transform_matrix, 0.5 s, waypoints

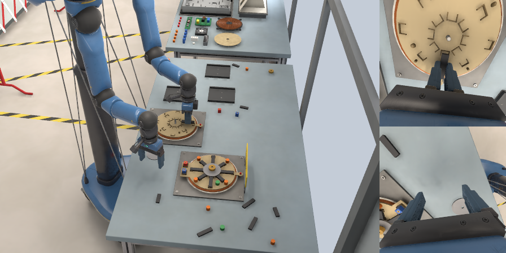R 397 -350 930, 0 0 -100, -100 10 0, 84. L 422 -19 912, 0 0 -100, -28 96 0, 14. Base. Camera 1037 -1415 2174, -30 70 -65, 92 40 0
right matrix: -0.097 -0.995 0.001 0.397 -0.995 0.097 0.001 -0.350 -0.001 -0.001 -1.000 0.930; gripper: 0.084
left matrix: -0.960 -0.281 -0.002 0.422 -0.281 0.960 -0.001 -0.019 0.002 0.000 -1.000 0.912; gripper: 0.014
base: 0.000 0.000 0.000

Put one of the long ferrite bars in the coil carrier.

left matrix: -0.957 -0.289 -0.002 0.422 -0.289 0.957 -0.001 -0.019 0.002 0.000 -1.000 0.903; gripper: 0.000
